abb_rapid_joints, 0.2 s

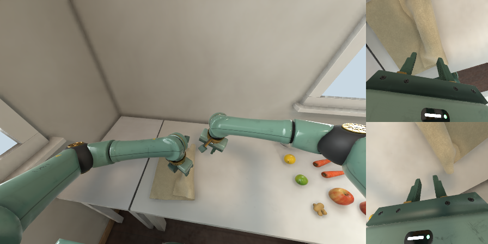R joints 86 21 -103 88 96 -79 -63, 512 -65 150, 17 7 -98, 38 92 13, 30. L joints 60 26 -80 108 85 -105 80, 404 56 125, 13 -9 -99, -52 -85 1, 52. Torso joints 370. Base. Head 8 42. Camera 138 11 659, 74 10 -67, 14 -99 0
T_ROB_R: MoveAbsJ [86.3,20.7,-103.0,87.6,95.7,-78.8,-62.9], vmax, fine, tool0;
T_ROB_R: g_MoveTo 30.4;
T_ROB_L: MoveAbsJ [59.7,26.0,-79.8,108.4,84.8,-105.2,80.4], vmax, fine, tool0;
T_ROB_L: g_MoveTo 52.3;
Set_torso [370.2];
Set_base [0.0,0.0,0.0];
Set_head [7.9,42.0];

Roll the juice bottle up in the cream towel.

T_ROB_R: MoveAbsJ [87.3,27.7,-103.6,94.1,95.8,-79.0,-56.3], vmax, fine, tool0;
T_ROB_R: g_MoveTo 33.4;
T_ROB_L: MoveAbsJ [60.8,23.8,-80.2,105.1,86.1,-105.4,73.1], vmax, fine, tool0;
T_ROB_L: g_MoveTo 55.3;
Set_base [0.2,0.0,0.0];
Set_head [8.0,41.9];
